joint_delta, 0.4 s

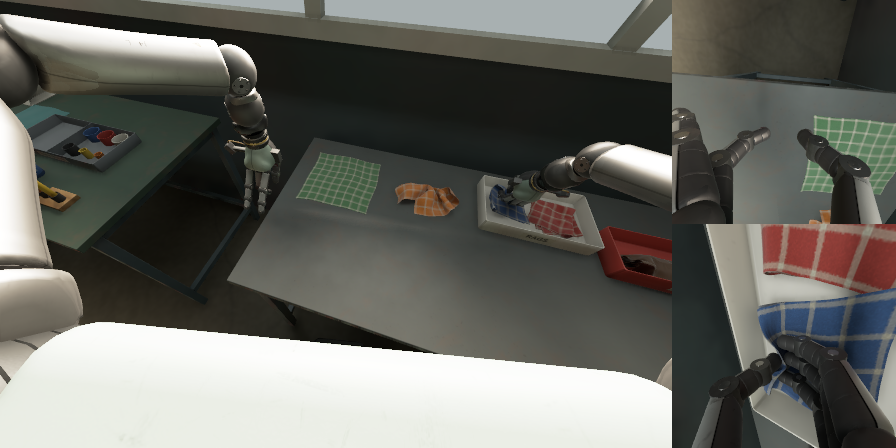R joints 93 58 -121 68 -38 -3 -62, 693 -546 854, 48 -12 -87, -85 19 -50, 2, tips 0 -12 143, 23 2 145, 0 8 147, -23 -2 145. L joints 114 34 -124 94 -68 18 -45, 574 235 956, 1 0 -100, 98 -22 1, 30, tips 0 25 145, 23 -99 132, 0 -23 146, -23 -103 129. Torso joints 728. Base. Head 5 56. Camera 126 5 1442, 55 5 -83, 9 -100 0

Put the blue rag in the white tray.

R498495501489501505498523t500490502i500517502m500514499r500521501 L500500500500500500500501t500500500i500495495m500500500r500500500 B500500500
